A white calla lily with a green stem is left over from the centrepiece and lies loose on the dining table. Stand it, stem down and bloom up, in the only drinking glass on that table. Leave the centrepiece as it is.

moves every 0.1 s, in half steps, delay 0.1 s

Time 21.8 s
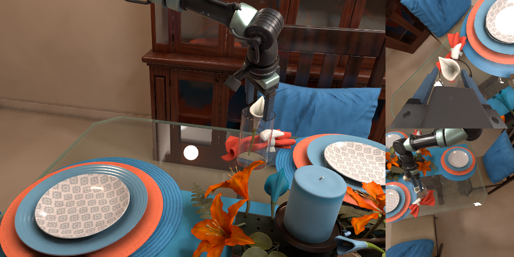C531 R543591427514589544552531420059e466512421

R500494498
R499488496
R496474488
R493454481
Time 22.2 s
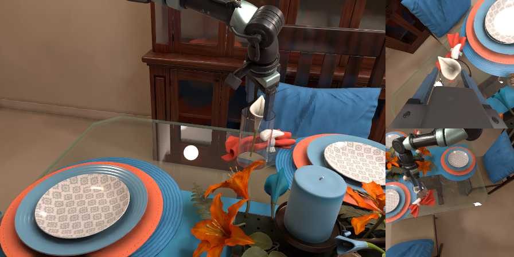C531 R543589426514589544552531420059e465512422

R490438473500500500521
R489426467e504470516
R490432471e506470511
R493456481e505480505
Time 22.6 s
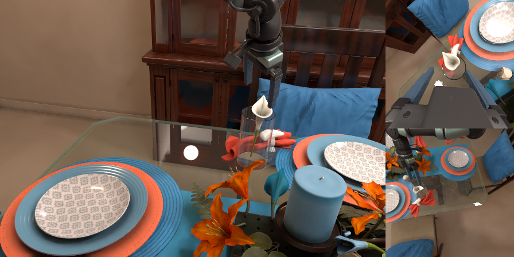C531 R541575420515589544552531420080e465508425

R497478490
hold
R500498500
hold
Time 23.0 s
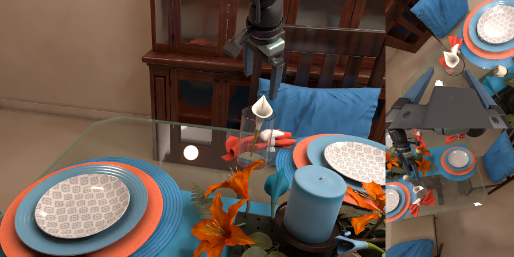C531 R540570418514589544552531420080e466505426

hold
hold
hold
hold
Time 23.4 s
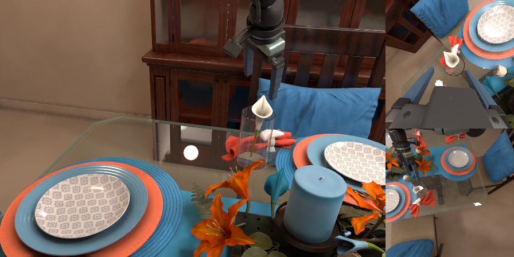C531 R540570418514589544552531420080e466505426

hold
hold
hold
hold
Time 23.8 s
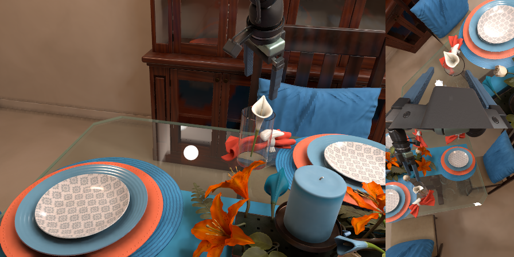C531 R540570418514589544552531420080e466505426

done
